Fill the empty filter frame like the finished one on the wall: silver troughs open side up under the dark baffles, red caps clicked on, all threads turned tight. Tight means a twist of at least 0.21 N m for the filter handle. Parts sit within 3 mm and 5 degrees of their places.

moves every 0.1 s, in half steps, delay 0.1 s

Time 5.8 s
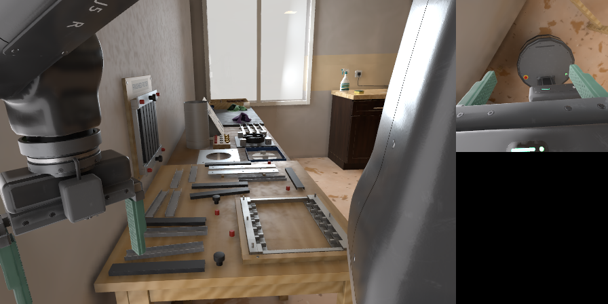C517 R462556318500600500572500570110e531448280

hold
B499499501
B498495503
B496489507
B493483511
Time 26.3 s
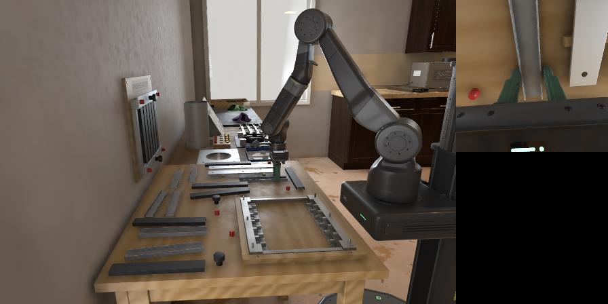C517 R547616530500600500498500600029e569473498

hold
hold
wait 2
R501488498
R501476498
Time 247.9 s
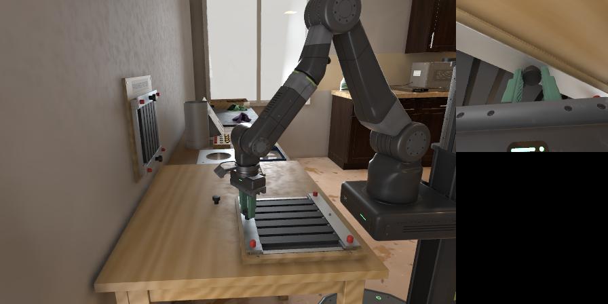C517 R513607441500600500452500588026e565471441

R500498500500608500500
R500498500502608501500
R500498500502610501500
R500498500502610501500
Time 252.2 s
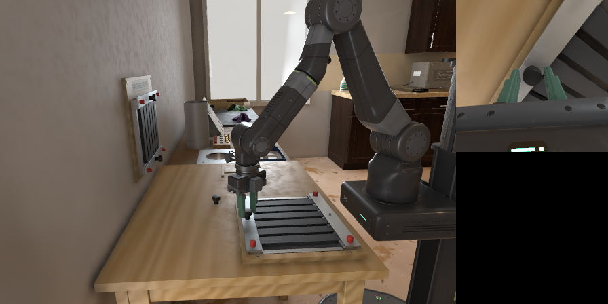C517 R513606441500600500568500573035e565471441

R503500500500394500500
R500498500500396500500
R500498500500396500500
R502498501500394500500
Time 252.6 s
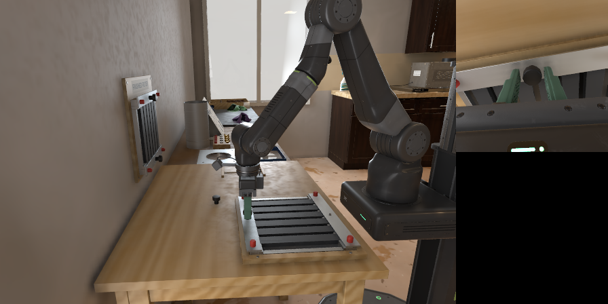C517 R513606441500600500495500600035e565471441

R502498501500394500500
R502498501500396500500
R502500501500396500500
R503500500500394500500
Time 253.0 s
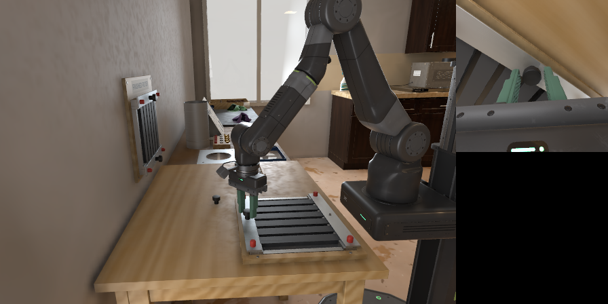C517 R513606441500600500424500565035e565471441

R503498500502394501500
R502498501502394501500
R502498501500394500500
R502500501500396500500
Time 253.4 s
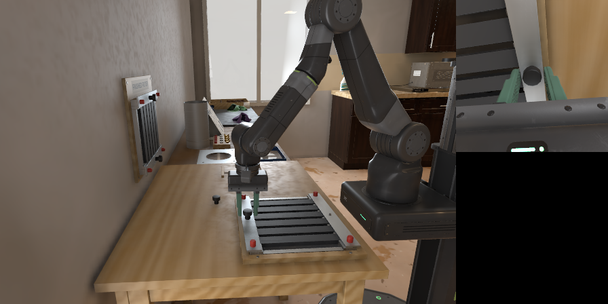C517 R513606441500600500401500490035e565471441

R502500501500396500500
R502498501500394500500
R500498500500394500500
R503498500500408500465
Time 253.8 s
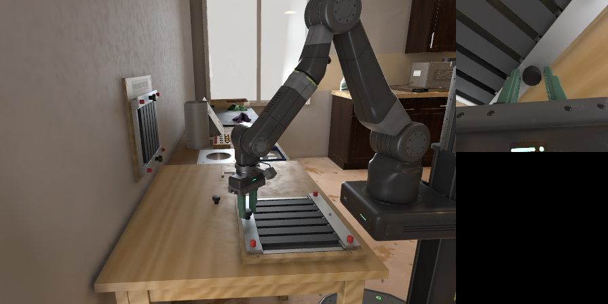C517 R513607441500600500439500421035e565471441

R503498500500428500500
R502498501500454500500
hold
R502500501500508500500
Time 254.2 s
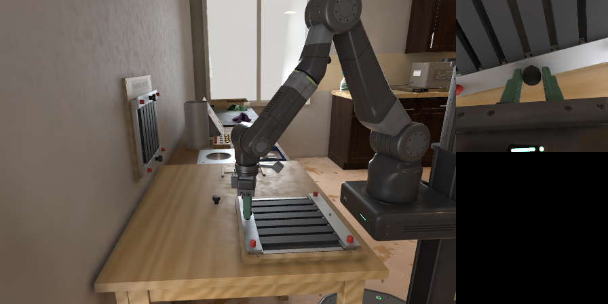C517 R513606441500600500489500401027e565471441

R502500501500534500500
R502500501500562500500
R502500501500590500500
R502500501500604500500
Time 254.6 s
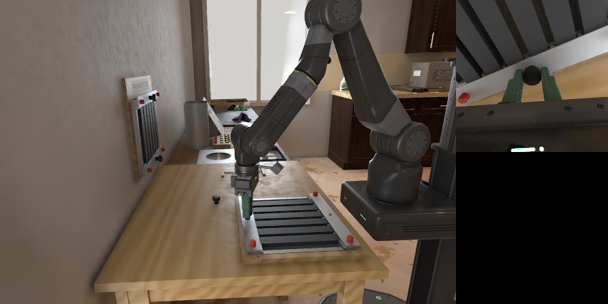C517 R513606441500600500466500406026e565471441

R502500501500608500500
R502500501502610501500
R502500501502610501500
R502500501500608500500
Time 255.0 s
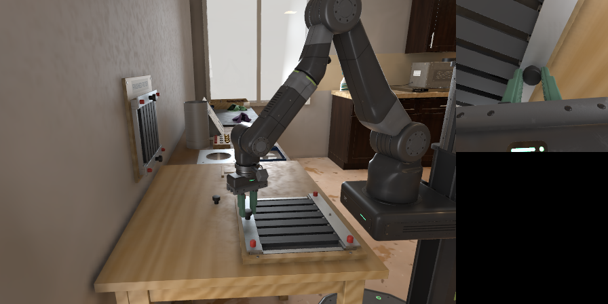C517 R513606441500600500408500461026e565471441

R502498501499608502500
R502498501499608502500
R502498501500610500500
R502498501500610500500
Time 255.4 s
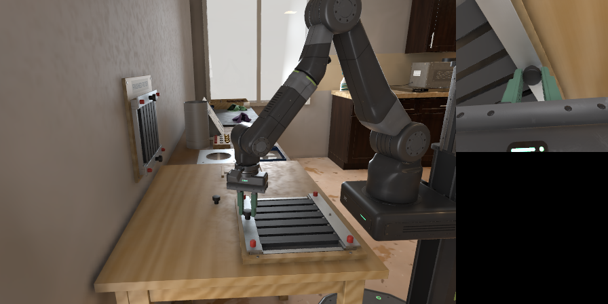C517 R513606441500600500409500541026e565471441

R502498501502610501500
R502498501502610501500
R500498500500610500500
R500500500499612502500
